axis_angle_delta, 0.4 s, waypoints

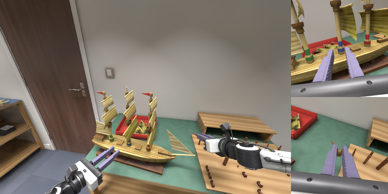R 580 -387 181, 86 -4 -50, -5 -100 0, 14. L 587 83 141, 74 -67 -9, -67 -74 0, 30. Base. Camera 161 -14 624, 91 -14 -40, -15 -99 0

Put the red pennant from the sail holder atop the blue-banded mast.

right position: 3.8 8.6 12.2; rotation: 0.04 -0.04 1.00 10.3; gripper: 0.0
left position: 0.0 0.0 0.0
base: 0.0 0.0 0.0
